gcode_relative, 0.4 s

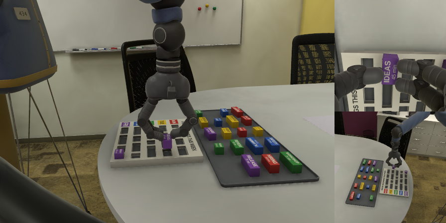R 661 -380 75, -5 2 -100, -100 -8 5, 17, tips 0 -21 159, 15 18 160, -15 18 160. Base. Camera 691 -1073 359, -4 96 -29, 100 3 -3

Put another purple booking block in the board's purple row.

G91 G1 X-87.9 Y32.1 Z0.4 A0.7 B1.8 C0.8 S2.1
